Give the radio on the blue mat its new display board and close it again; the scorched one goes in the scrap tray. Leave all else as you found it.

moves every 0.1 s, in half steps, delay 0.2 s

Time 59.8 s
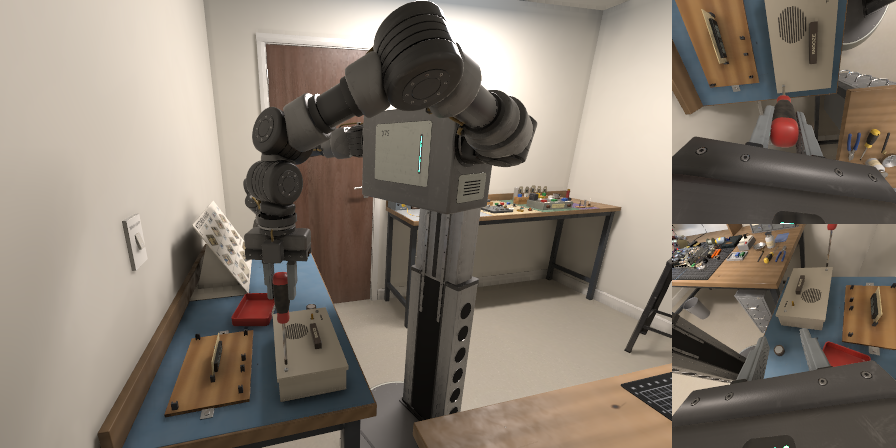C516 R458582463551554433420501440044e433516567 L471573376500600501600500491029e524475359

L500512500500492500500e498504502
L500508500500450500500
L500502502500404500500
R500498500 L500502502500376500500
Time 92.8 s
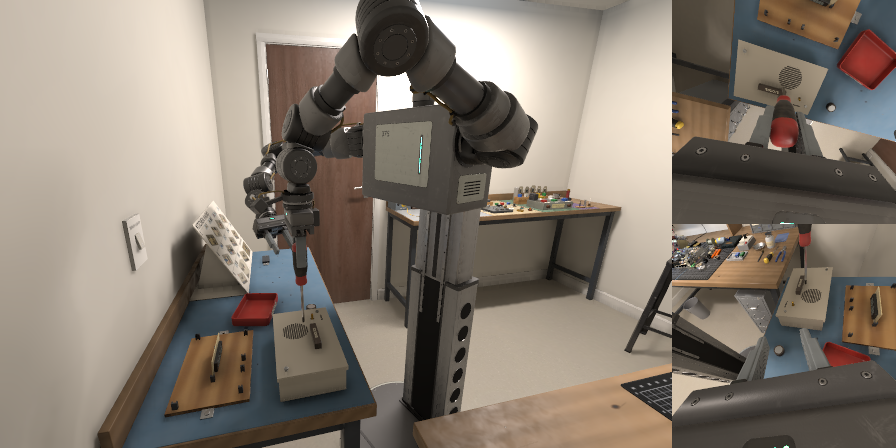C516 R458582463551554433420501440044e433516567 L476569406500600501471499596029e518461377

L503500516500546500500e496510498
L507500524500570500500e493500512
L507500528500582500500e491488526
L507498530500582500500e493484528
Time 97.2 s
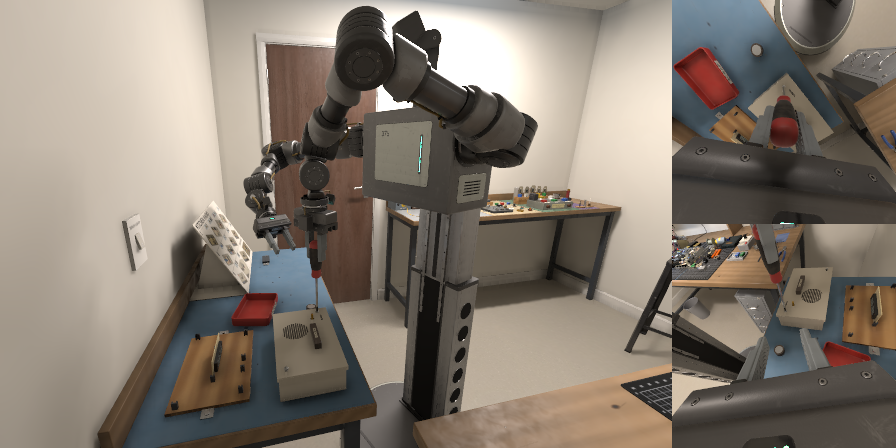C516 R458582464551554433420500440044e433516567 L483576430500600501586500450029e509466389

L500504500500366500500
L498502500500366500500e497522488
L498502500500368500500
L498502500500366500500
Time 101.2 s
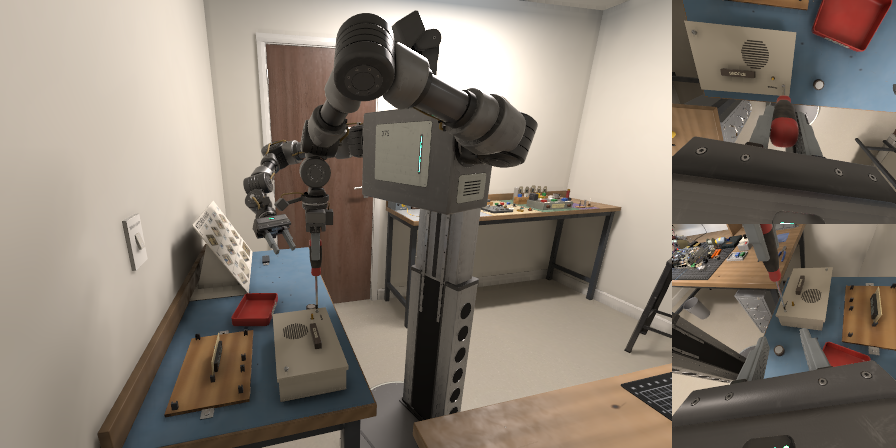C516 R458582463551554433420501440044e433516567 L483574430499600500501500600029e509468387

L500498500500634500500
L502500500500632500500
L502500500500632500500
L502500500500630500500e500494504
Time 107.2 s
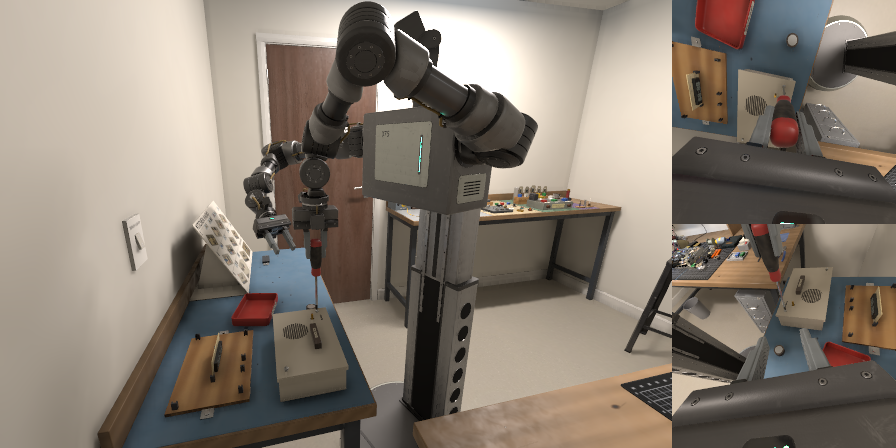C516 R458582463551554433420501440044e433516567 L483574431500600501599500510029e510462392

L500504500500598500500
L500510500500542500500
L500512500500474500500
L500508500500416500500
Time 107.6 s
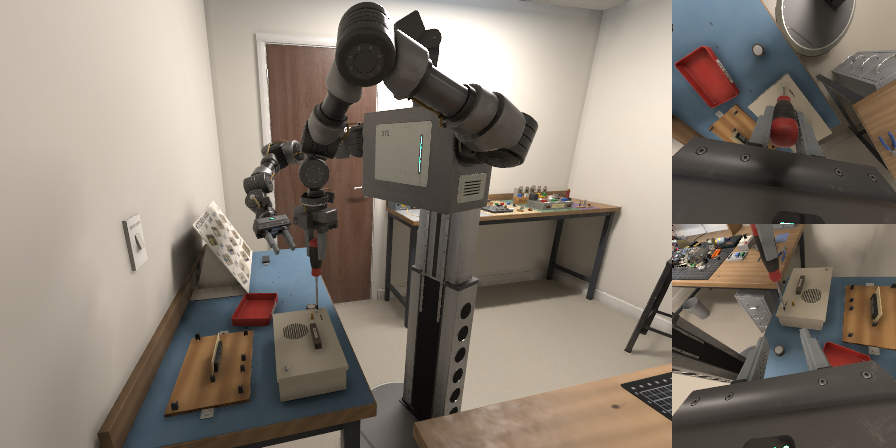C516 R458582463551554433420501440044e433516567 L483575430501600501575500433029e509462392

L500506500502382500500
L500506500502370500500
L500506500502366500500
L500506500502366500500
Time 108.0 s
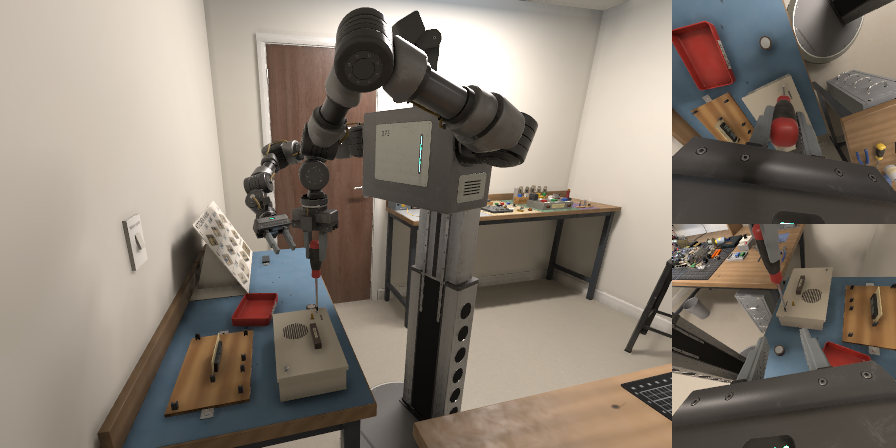C516 R458582464551554433420500440044e433516567 L483576430500600501595500469029e509465390

L500506500502366500500e499526482
L500506500502366500500
L500506500502366500500
L500506500500364500500
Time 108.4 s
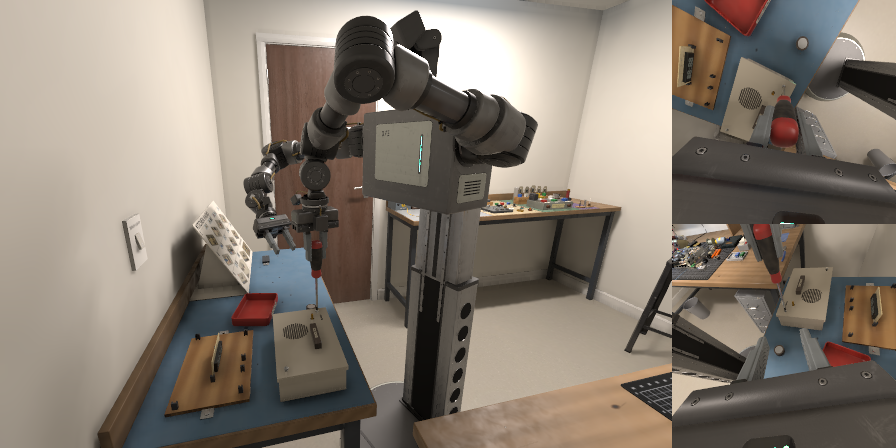C516 R458582463551554433420501440044e433516567 L483576430499600501584500555029e508470386

L500506500502366500500e496526490
L500506500502366500500
L500506500502366500500e496518498
L500506500500366500500
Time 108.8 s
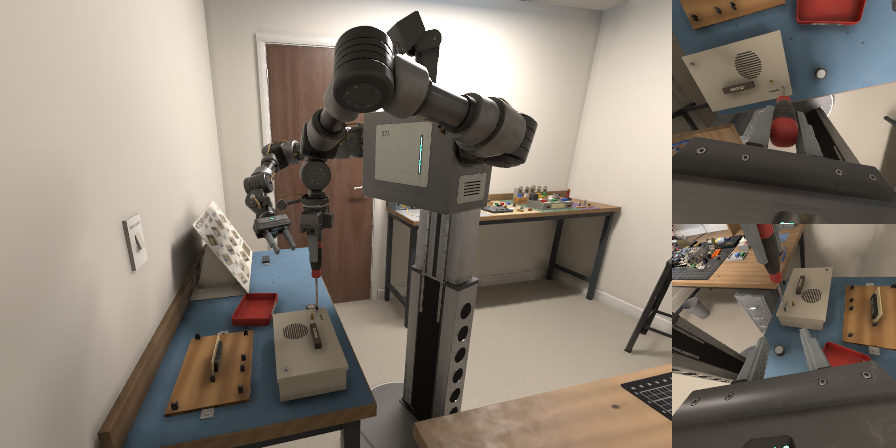C516 R458582463551554433420501440044e433516567 L483576430499600500510500600029e508474384

L500506500500366500500e496518496
L500506498502366500500
L500506498502366500500
L500506498502366500500e498524492
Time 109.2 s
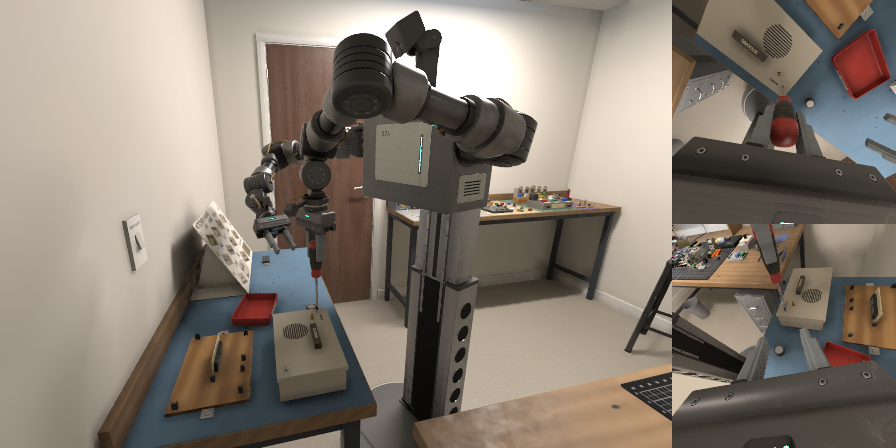C516 R458582463551554433420500440044e433516567 L483576430499600498428501570029e507477383

L500506500500368500500
L502506500500368500500e500502498
L502506500500366500500
L502506498502366500500e500514494
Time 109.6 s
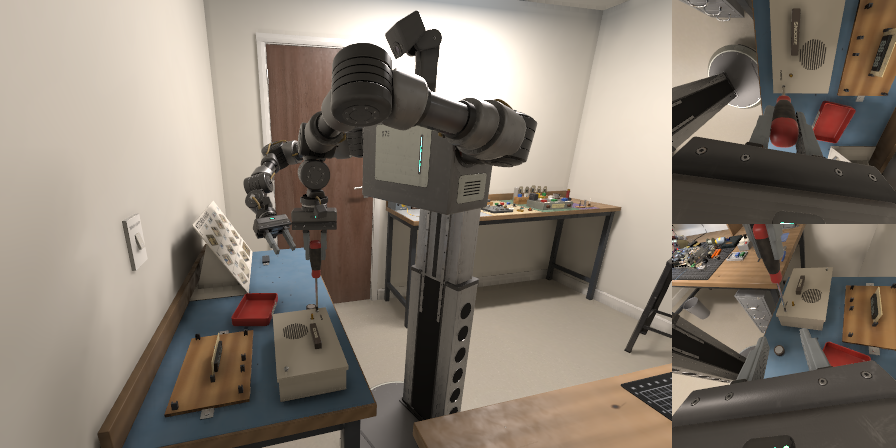C516 R458582463551554433420501440044e433516567 L483576430501600498403500477029e507481382

L500506498502394500500
L500506498502440500500
hold
L500506500500496500500
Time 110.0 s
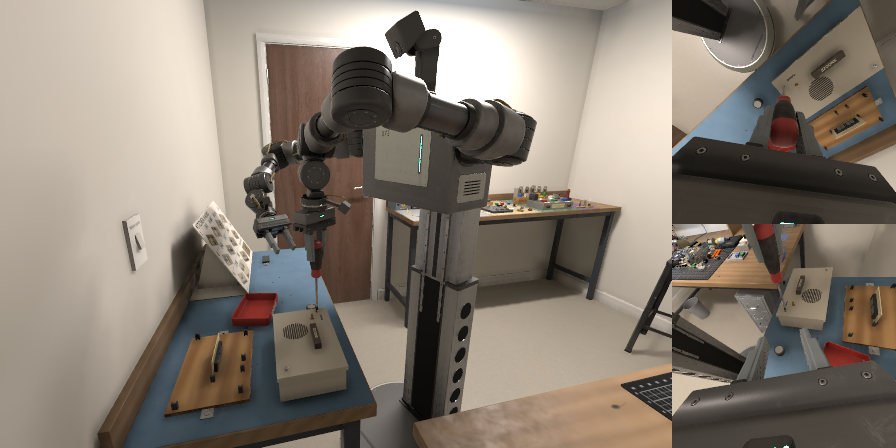C516 R458582464551554433420500440044e433516567 L483576430501600499444500417029e507482381

hold
L500504500500500500500
L500498500500510500500
L500492498502528500500
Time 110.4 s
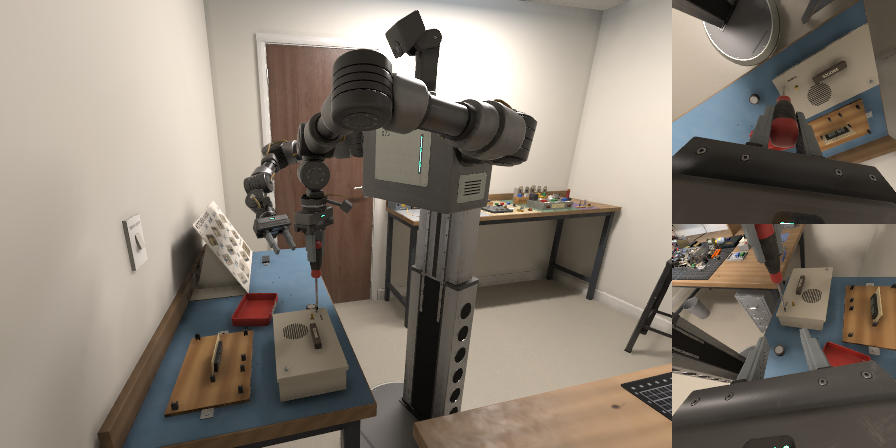C516 R458582464551554433420501440044e433516567 L483576430501600499451500413029e507483381

L500490498500566500500
L500492500500604500500e502476510
L502498502500626500500e501472514
L500498502500630500500
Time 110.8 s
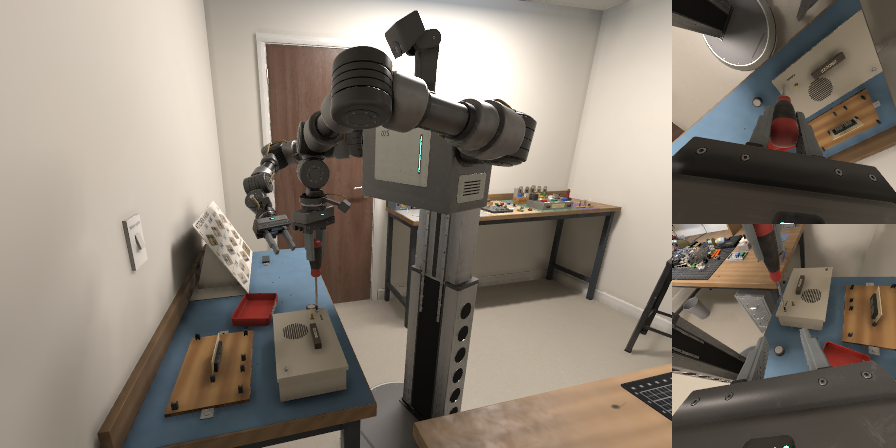C516 R458582463551554433420501440044e433516567 L483575430501600499434500425029e508481380

L500500500500632500500
L498498500500632500500e502476510
L500500500500632500500
L500498500500632502500
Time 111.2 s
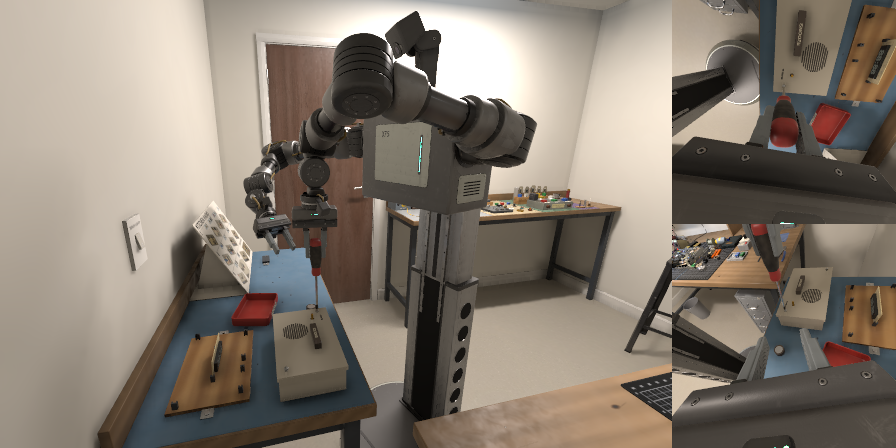C516 R458582464551554433420501440044e433516567 L483574430500600499400500501029e508476383

L502500502500632502500e504476510
L500498500500630500500
L500498500500632500500
L500500500500632500500e506476510
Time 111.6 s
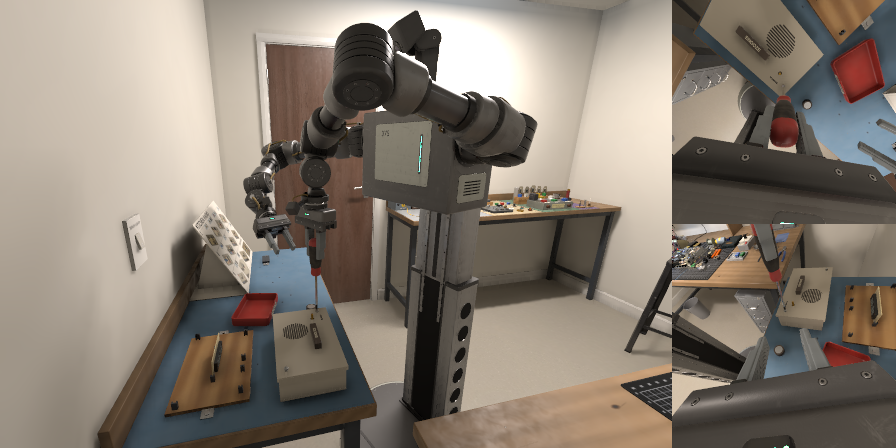C516 R458582463551554433420501440044e433516567 L483574430499600499438500579029e508472385

L502500500500632500500
L502500500500632500500
L502498500500630500500
L502498500500632500500e503478516
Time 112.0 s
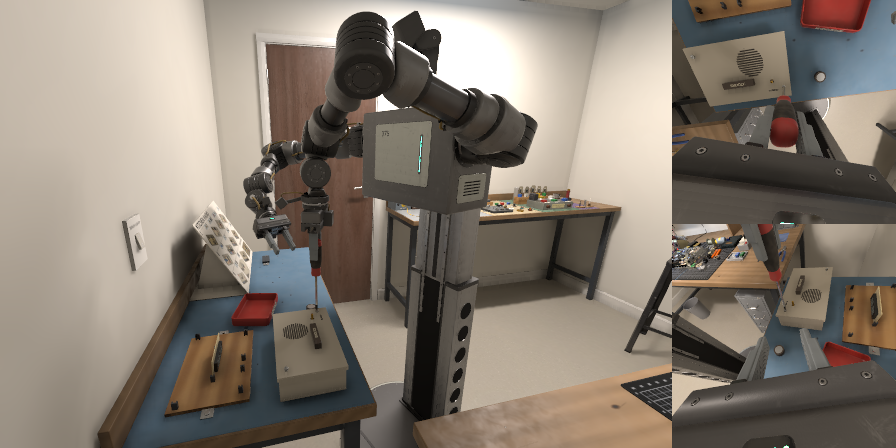C516 R458582463551554433420501440044e433516567 L483574430499600500524500597029e509467387

L502500500500632500500
L500500500500632500500
L500500500500630500500e500492508
L500498498500632500500
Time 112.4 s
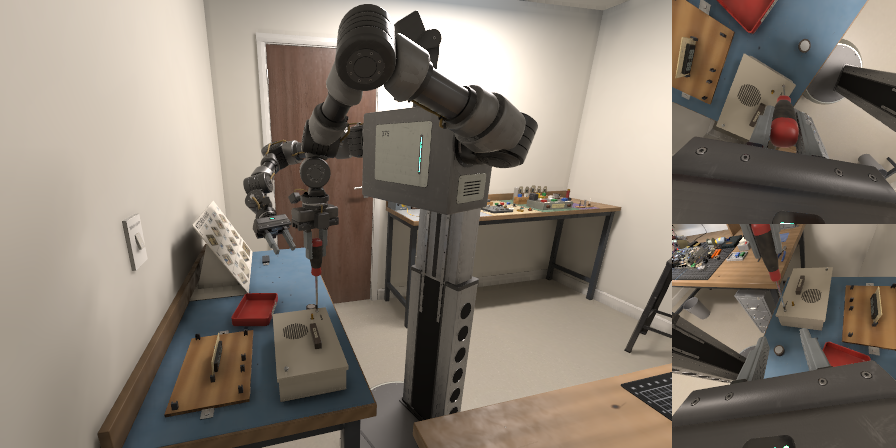C516 R458582463551554433420501440044e433516567 L483574430499600501591500542029e510464390

L502500500500632500500
L502500500500622500500
L502506500500572500500
L500512500500508500500e495526484
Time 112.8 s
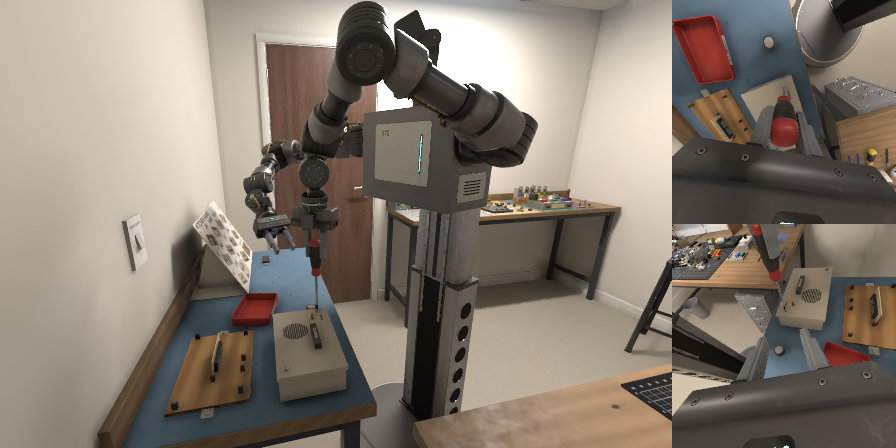C516 R458582463551554433420501440044e433516567 L483574430501600501584500446029e510461393

L500512500500442500500e494542466
L500508500502396500500
L500506498502372500500
L500506500502368500500
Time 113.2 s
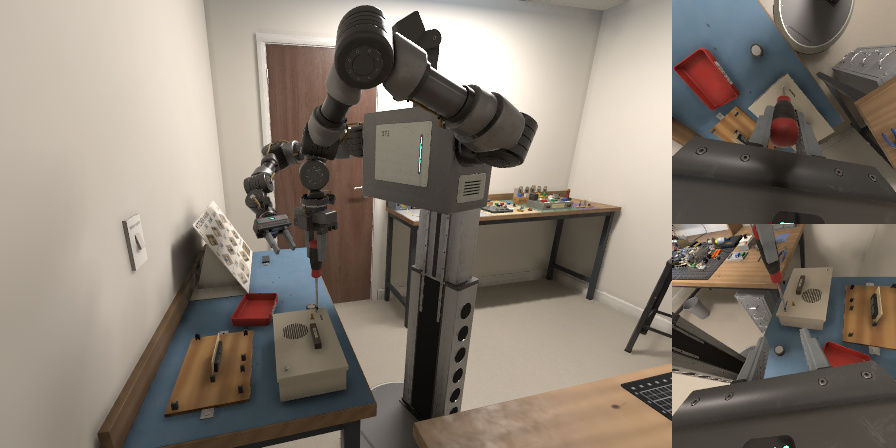C516 R458582464551554433420501440044e433516567 L483576431501600500581500441029e509464391

L500506500502368500500
L500506500502364500500e499524484
L500506500502366500500
L500506500500366500500
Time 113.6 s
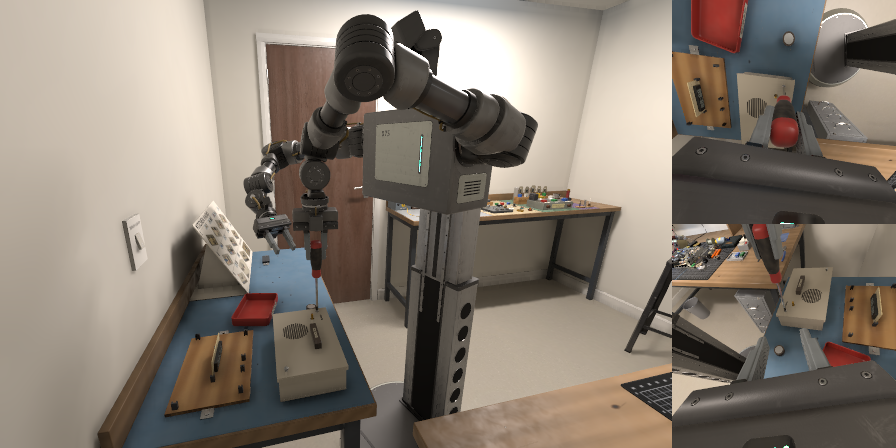C516 R458582463551554433420501440044e433516567 L483575430500600501597500524029e509470386

L500506500500366500500
L500506500502366500500
L500506498502368500500e499520488
L500506498502366500500e498512496
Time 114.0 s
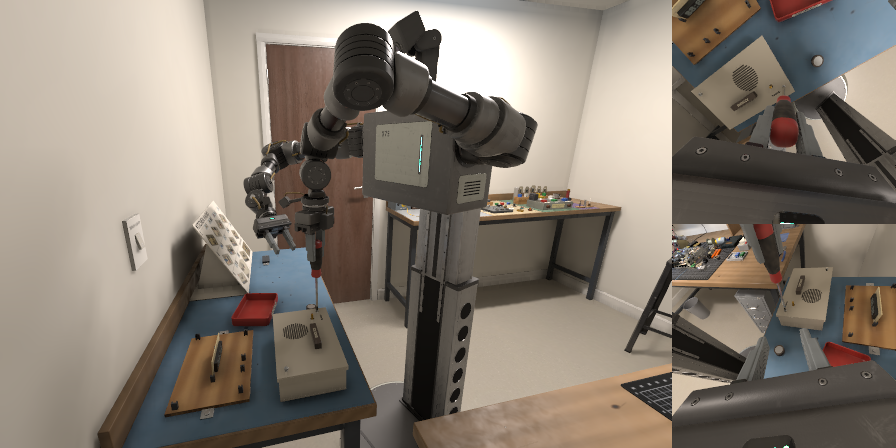C516 R458582463551554433420501440044e433516567 L483575431499600500531501595029e508475383

L500506500500368500500
L500506500500364500500
L500506500500364500500e496524492
L500506498502366500500
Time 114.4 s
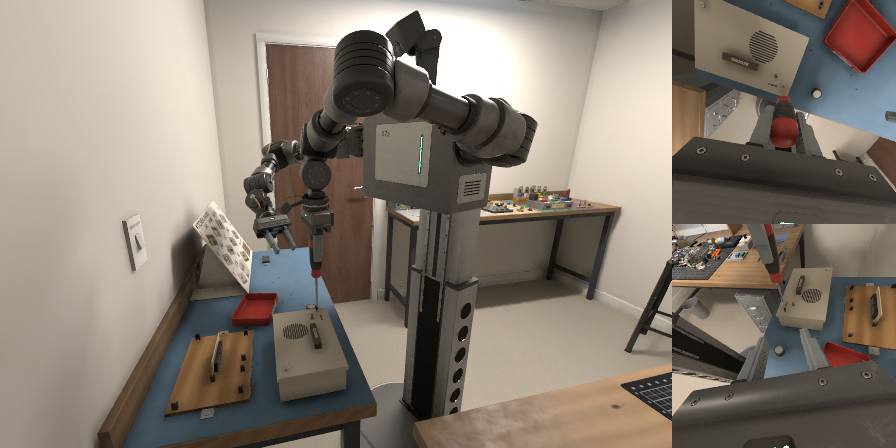C516 R458582463551554433420501440044e433516567 L483575430499600499446500584029e507477383

L500506498502366500500
L500506498500366500500e498520494
L502506500500368500500e500498500
L502506500500366500500
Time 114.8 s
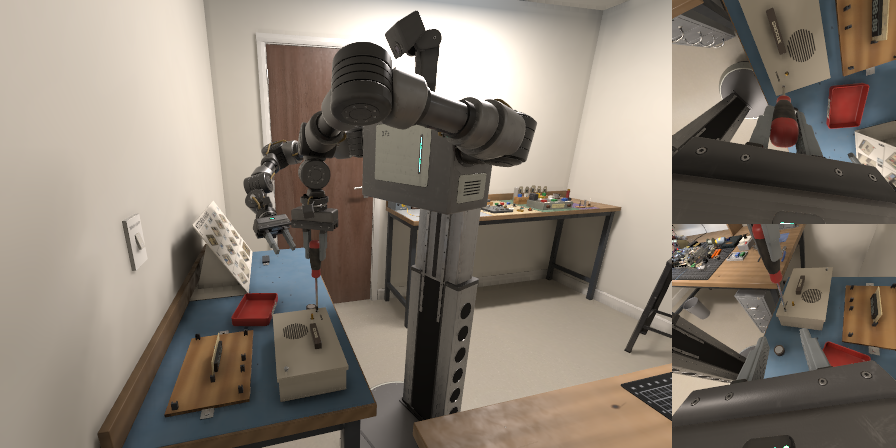C516 R458582463551554433420501440044e433516567 L483575430500600498402500520029e507481381

L502506500500366500500e500508494
L500506500500372500500e500510492
L500506498502414500500
hold
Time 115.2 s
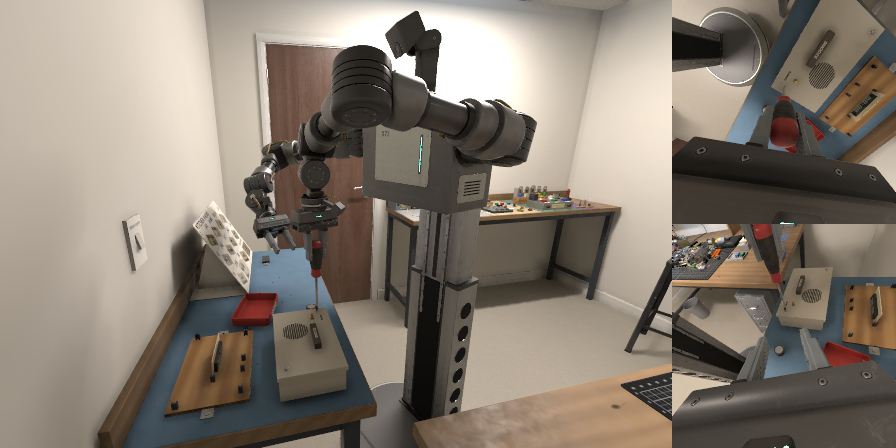C516 R458582464551554433420500440044e433516567 L483575430501600498422500437029e507481381

hold
L500506500500498500500
hold
hold
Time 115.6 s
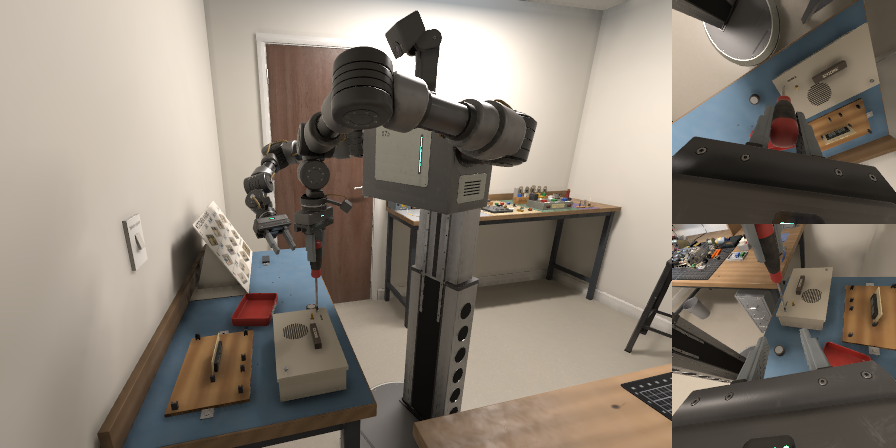C516 R458582463551554433420501440044e433516567 L483575430501600499451500413029e507482381

L500498500500510500500
L500492500500528500500
L500490500500566500500
L500492500500604500500e504472506
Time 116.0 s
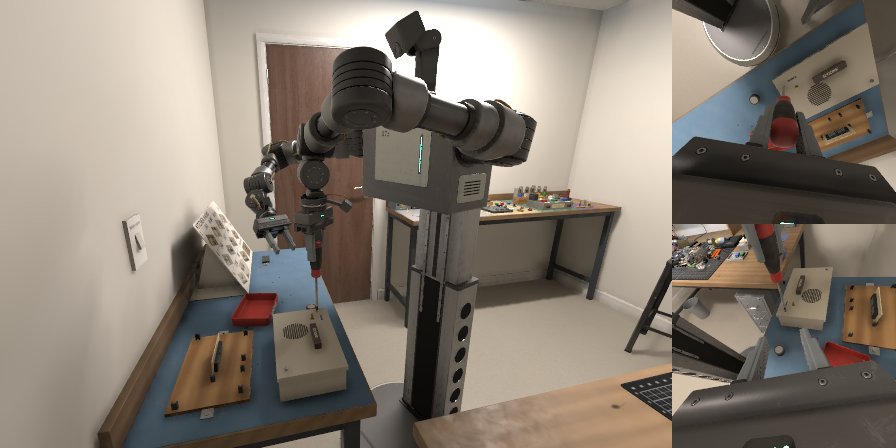C516 R458582463551554433420501440044e433516567 L483575430501600499447500415029e507481381

L502496500500626500500e501474512
L502500500500632500500
L500500500500634500500e502476510
L498500500500630500500
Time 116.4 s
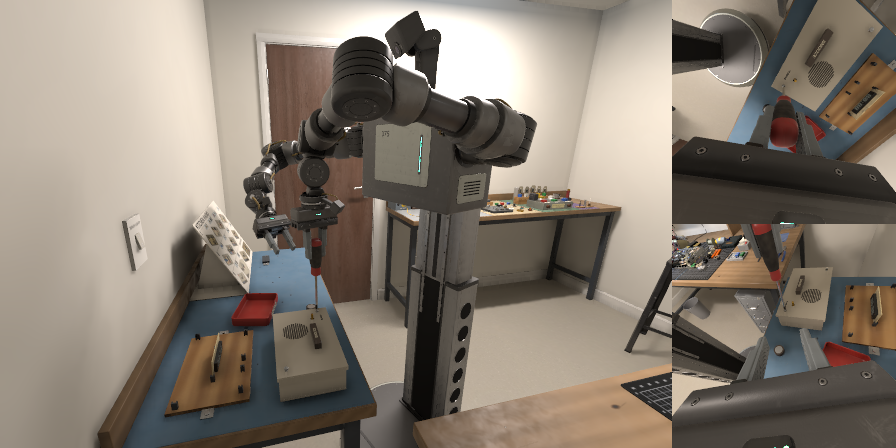C516 R458582463551554433420501440044e433516567 L483574430501600499409500458029e508478382

L498498500500632500500
L500500502500632500500e504476510
L502500500500632500500
L500498500500632500500
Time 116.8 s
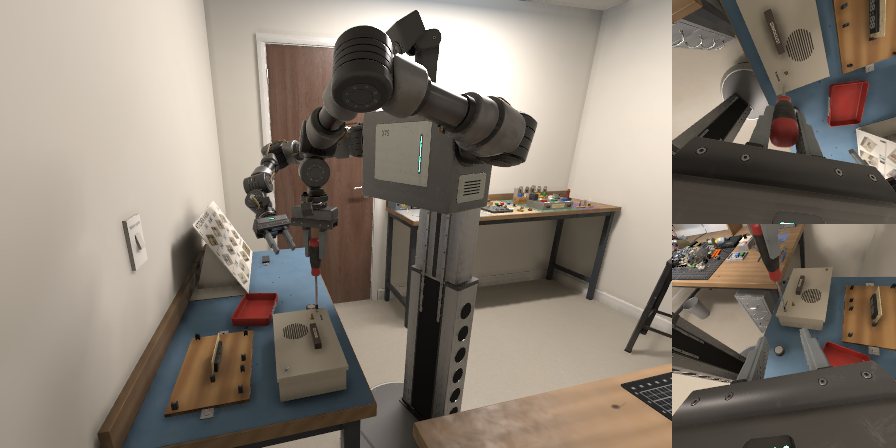C516 R458582463551554433420501440044e433516567 L483574430500600499411500545029e508473384

L500498500500632500500e504480510
L500498502502634500500
L502500500500634500500e505476512
L502500500500632500500
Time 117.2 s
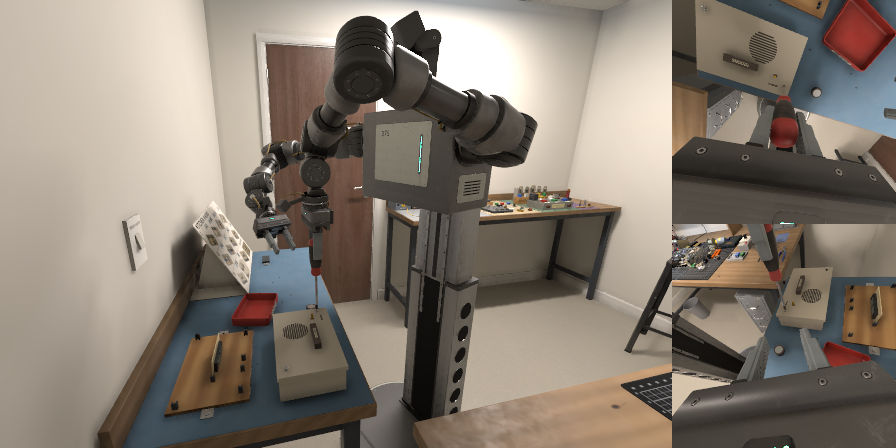C516 R458582463551554433420501440044e433516567 L483574430499600499490500599029e509468387

L502500500500630500500e503476516
L502498500500632500500
L500498500500634500500
L502500500500634500500
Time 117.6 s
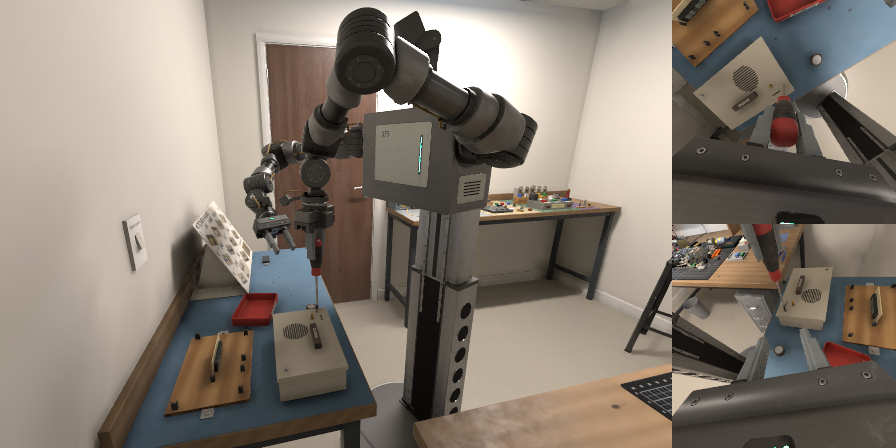C516 R458582463551554433420501440044e433516567 L483574430499600501571500571029e509464390

L500500500502630500500e502496502
L502500498502632500500
L502498498500630500500e500502498
L502500498500622500500
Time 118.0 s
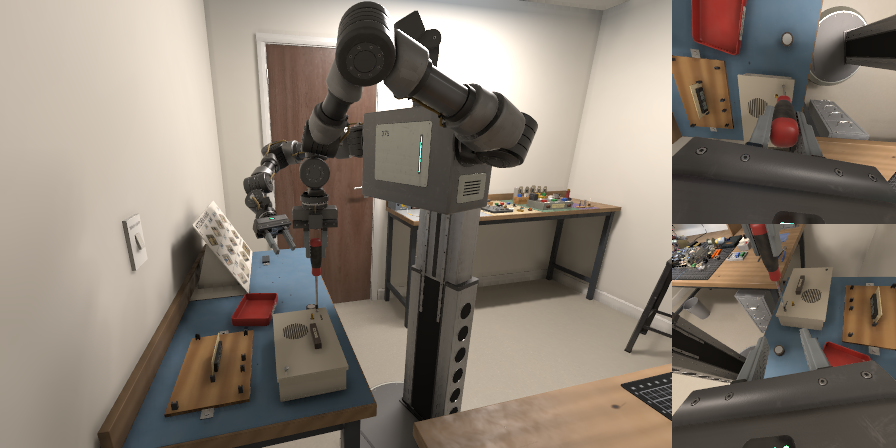C516 R458582463551554433420501440044e433516567 L483574431500600501600500499029e510462392

L500506500500572500500e496510496
L500514500500508500500
L500512502500440500500
L500506502500398500500
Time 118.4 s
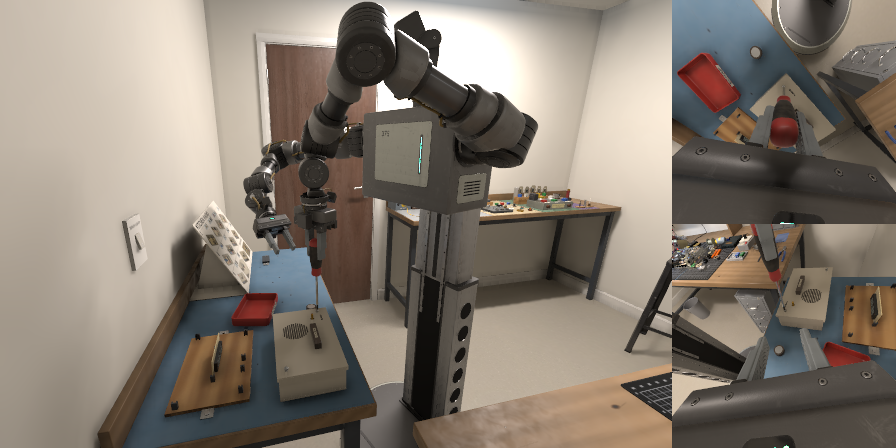C516 R458582463551554433420501440044e433516567 L483575430501600501572500431029e509464391

L500506500502374500500
L500506500502368500500e499524478
L500506500502366500500
L500506500502366500500
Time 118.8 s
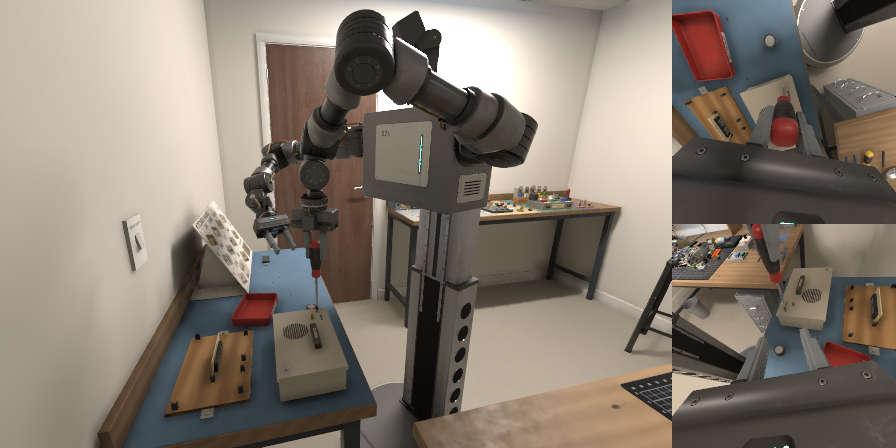C516 R458582464551554433420501440044e433516567 L483575430500600501600500491029e509468388

L500506500502368500500
L500506500502368500500e497526488
L500506500500366500500
L500506500500364500500
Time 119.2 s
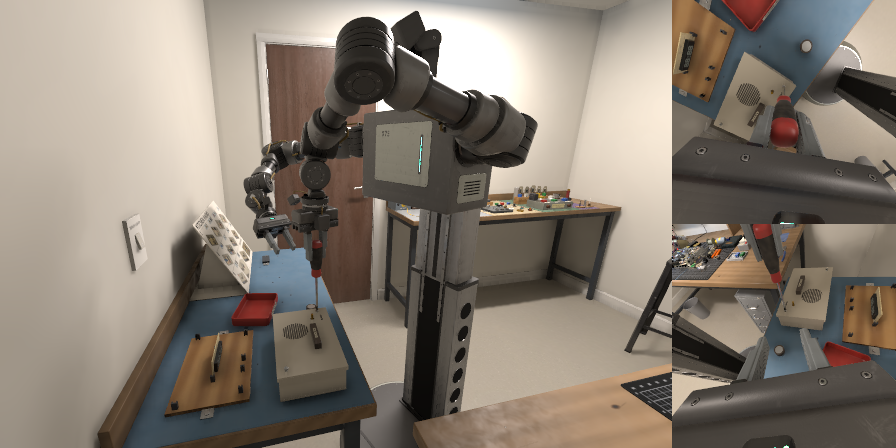C516 R458582463551554433420501440044e433516567 L483575430499600501577500564029e509471385

L500506500502366500500
L500506498502366500500e498516492
L500506498502368500500
L500506500500366500500e496514500
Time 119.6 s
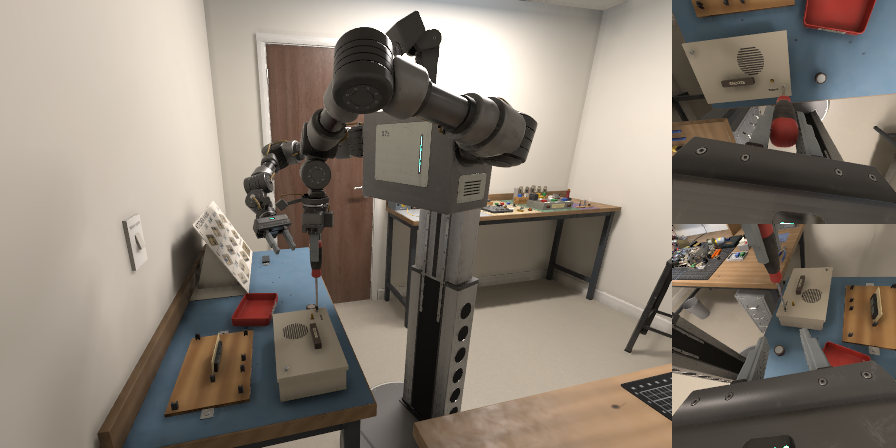C516 R458582464551554433420501440044e433516567 L483575430499600499487501599029e508476383

L500506500500366500500
L500506500500366500500
L500506498502366500500
L500506498502366500500e498524492
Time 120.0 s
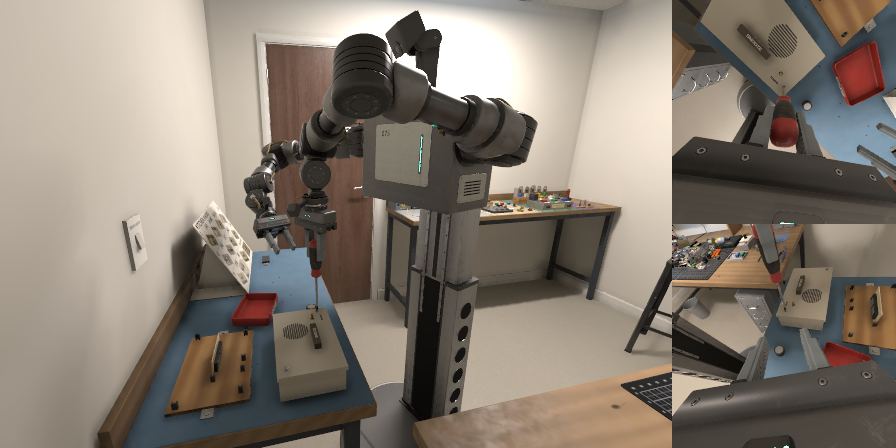C516 R458582464551554433420501440044e433516567 L483575430500600498414500552029e507479382

L502506498502366500500e500504498
L502506500500366500500e500498500
L502506500500368500500
L500506500500374500500
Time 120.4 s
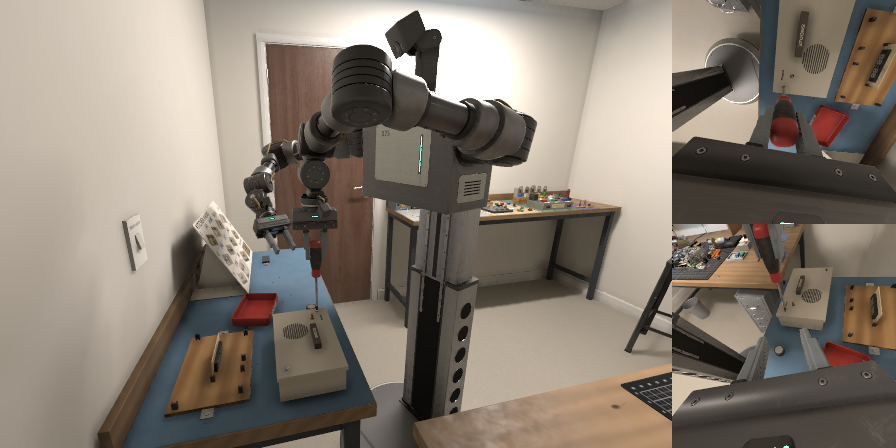C516 R458582463551554433420501440044e433516567 L483575430501600499403500476029e507481381

L500506500500414500500
hold
hold
hold
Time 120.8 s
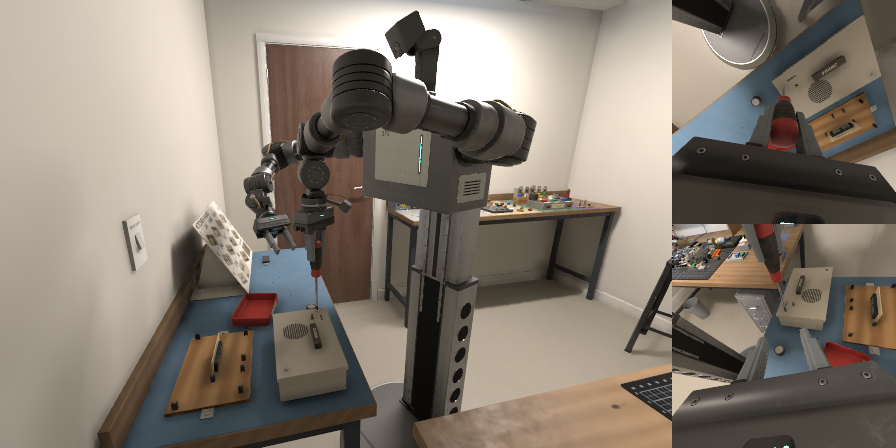C516 R458582464551554433420501440044e433516567 L483575430501600499448500415029e507483381

hold
L500498498500510500500
L500492498502526500500e504482500
L500490498502566500500
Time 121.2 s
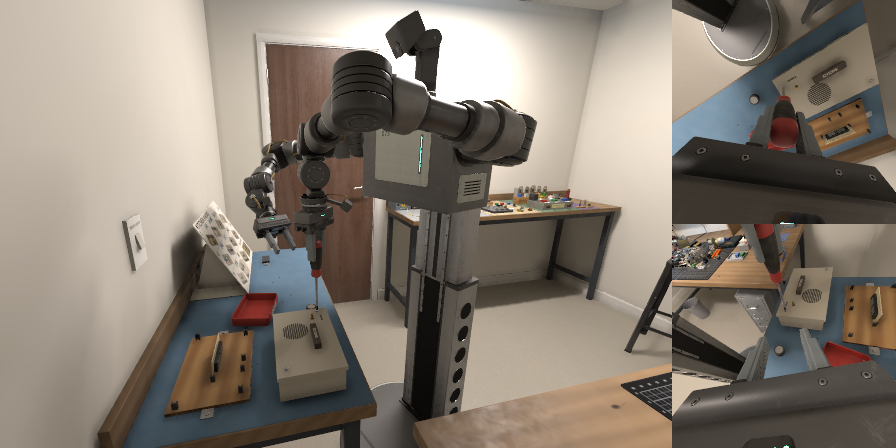C516 R458582464551554433420500440044e433516567 L483575430501600499451500413029e507483381

L500492500500604500500
L502498502500626500500
L500498502500632500500e501476512
L500500500500632500500
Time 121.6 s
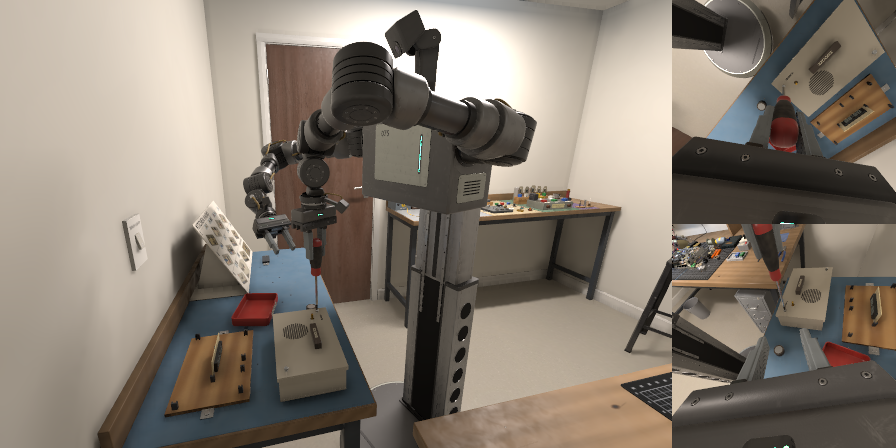C516 R458582463551554433420501440044e433516567 L483574430501600499421500439029e508480381

L498498500500632502500
L500500500500632502500e501478514
L500498500500632500500
L502500500500634500500
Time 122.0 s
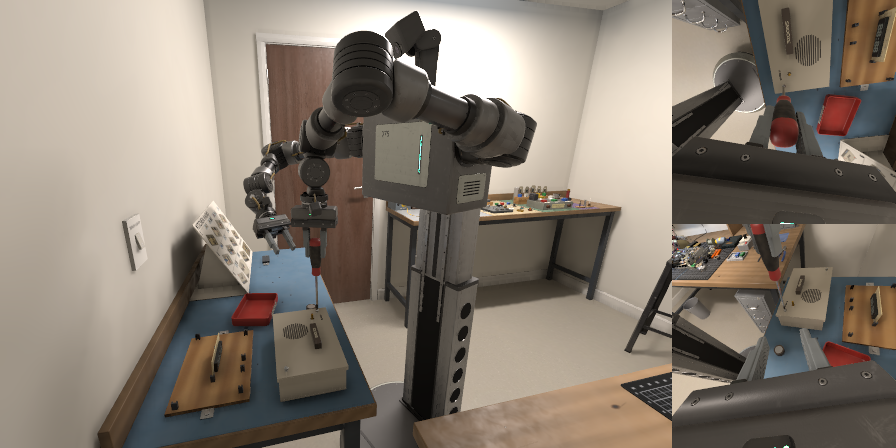C516 R458582463551554433420501440044e433516567 L483574430500600499406500534029e508474383

L500498502500632500500e504476510
L500500500500632502500
L500500500500632500500
L502500500500632500500e503478512
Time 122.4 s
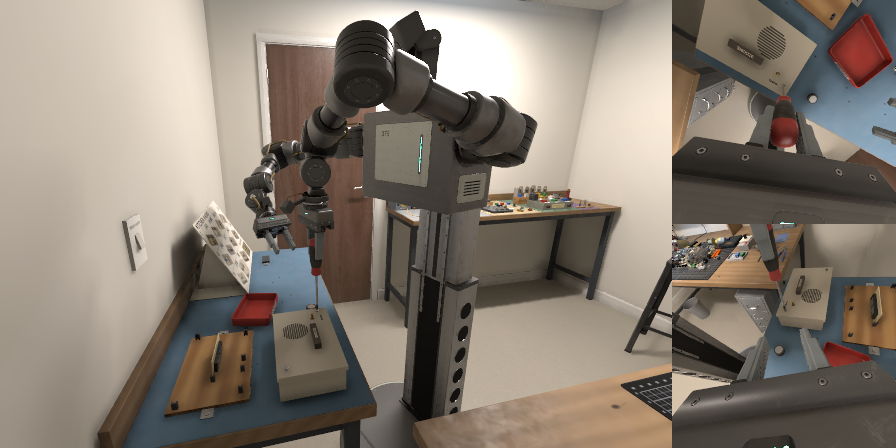C516 R458582463551554433420501440044e433516567 L483574430499600500468500595029e509470386

L500498500500630500500
L502498502500630500500
L502498502500632500500e503478516
L502500500500634500500
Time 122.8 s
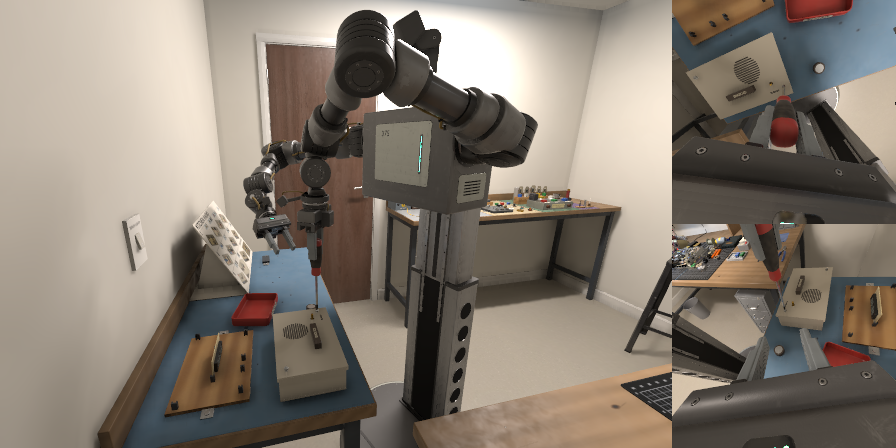C516 R458582463551554433420501440044e433516567 L483574430499600501554500584029e509466388

L500498498500632500500
L502500498500632500500
L500498500500632500500e502494506
L502500500500632500500
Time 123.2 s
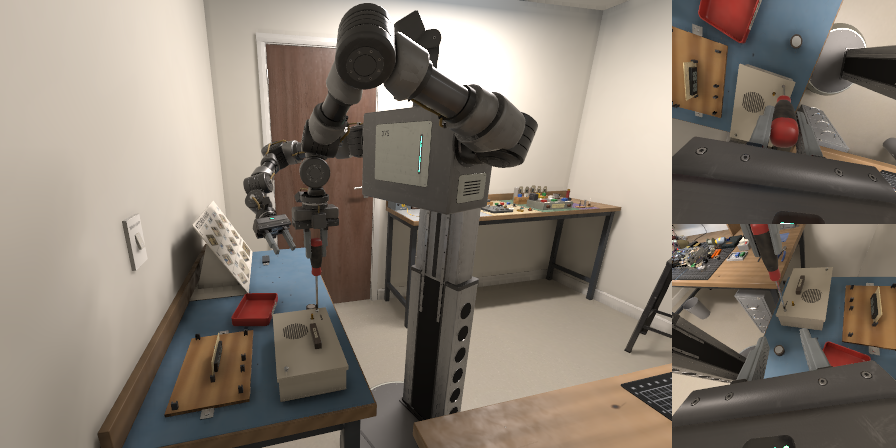C516 R458582463551554433420501440044e433516567 L483574430500600501598500521029e510463391

L500500500500622500500
L500506498
L500512500500508500500
L502512500500442500500
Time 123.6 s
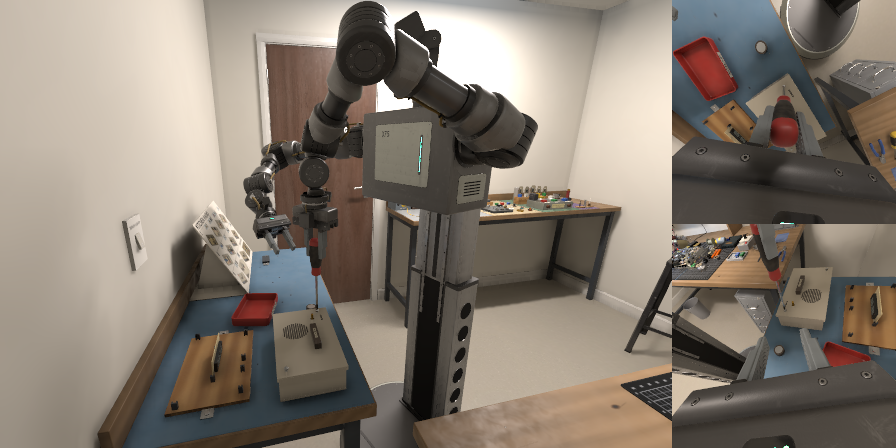C516 R458582463551554433420501440044e433516567 L483574430501600501579500438029e510461393

L500508500500398500500
L500506500502372500500
L500506500502368500500e497524478
L500506500502366500500
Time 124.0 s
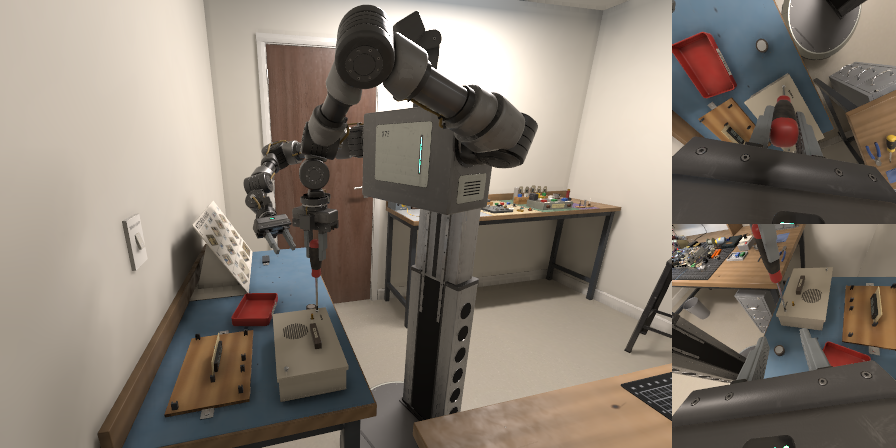C516 R458582464551554433420500440044e433516567 L483575431500600500591500459029e509464391

L500506500502366500500
L500506500502366500500
L500506500502366500500e497526488
L500506500502366500500
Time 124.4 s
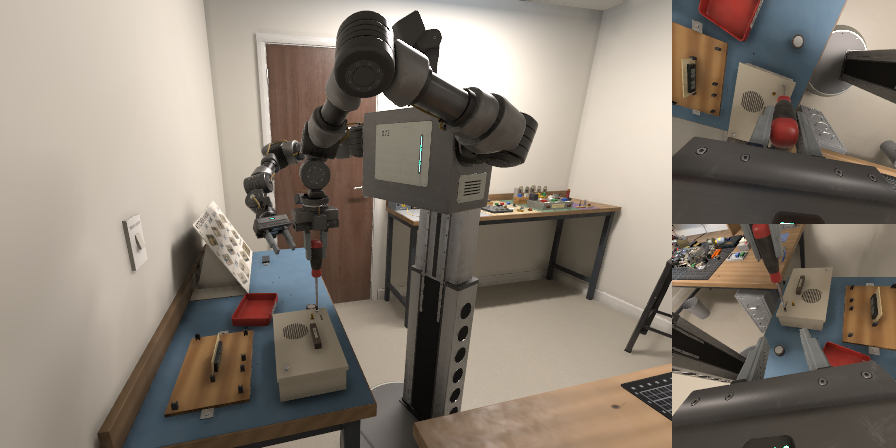C516 R458582463551554433420500440044e433516567 L483575430499600501584500555029e509469386

L500506500500366500500
L500506500500366500500
L500506498502366500500e497526488
L500506498502366500500
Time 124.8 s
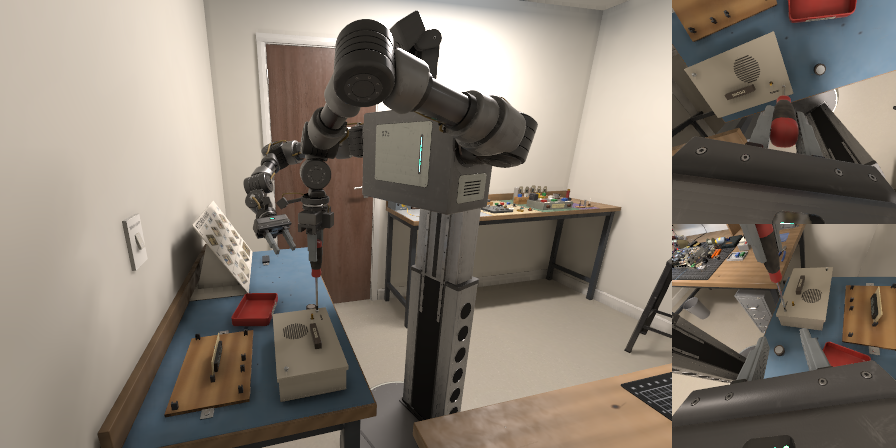C516 R458582463551554433420501440044e433516567 L483575430499600500520501598029e508472385

L500506498502368500500e498514496
L500506498500366500500
L500506498500366500500
L500506500500368500500e496524494
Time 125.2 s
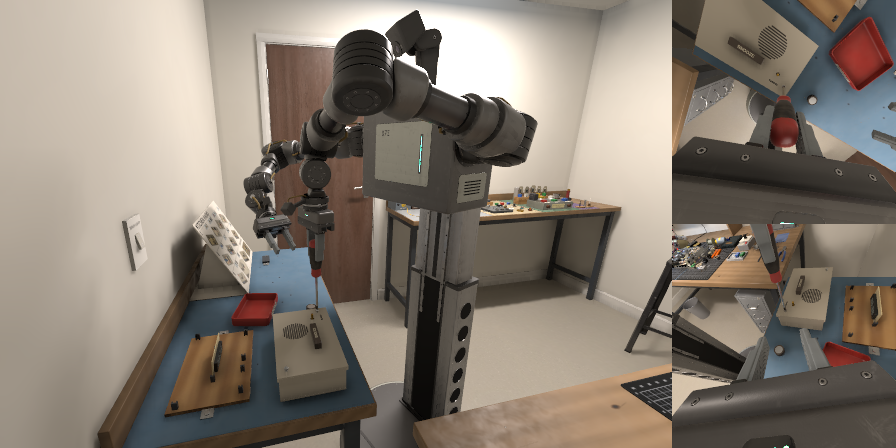C516 R458582463551554433420501440044e433516567 L483575430499600499437500577029e508476383

L500506500500366500500
L502506498500366500500
L502506498500374500500
L502506498500416500500e498516496
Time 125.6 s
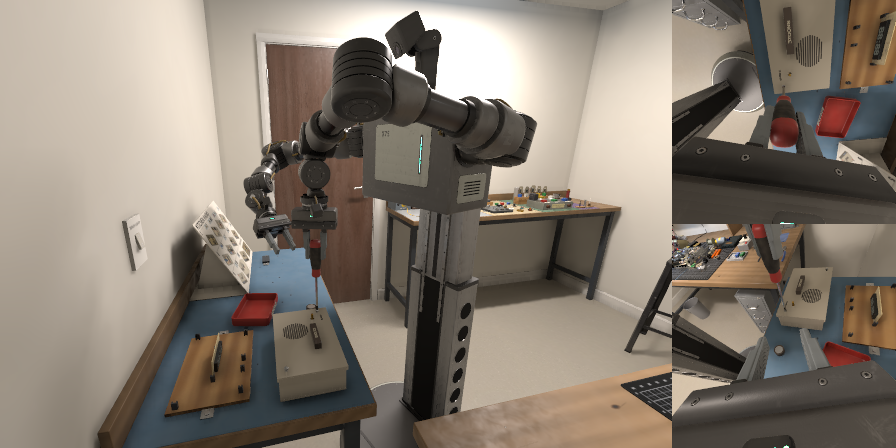C516 R458582463551554433420501440044e433516567 L483575430500600498401500487029e507480382

hold
L500506498500492500500
hold
hold
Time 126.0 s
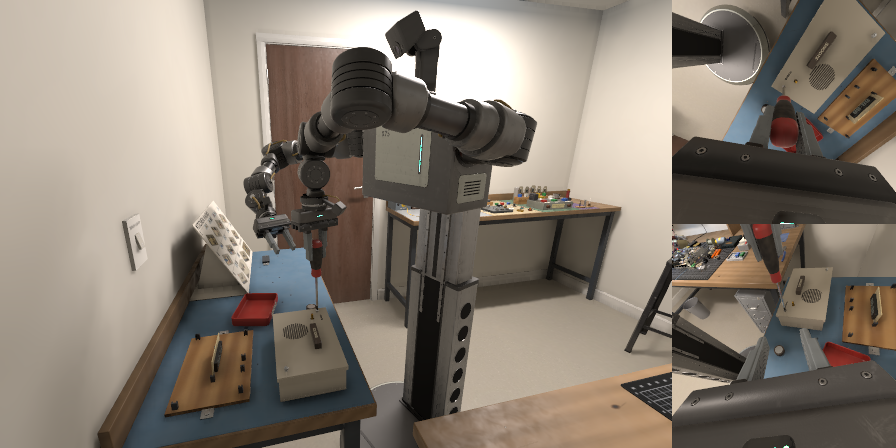C516 R458582463551554433420500440044e433516567 L483575430501600499418500443029e507482381

R498500498500500502500 L500494498e502490502
R498502498 L500484500e504474506
L500470500e508456508
L502464502500502500500e510456506
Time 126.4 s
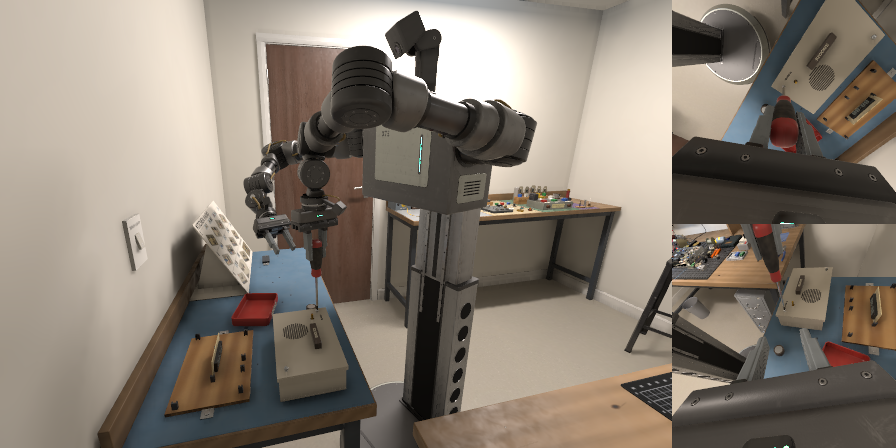C516 R458582463551554433420500440044e433516567 L483575430501600499418500442029e507481381

L496472508502516508500e508470502
L487488513501534516500e506482498
L475506523503560530500e502504492
L467518533502582540500e501524482
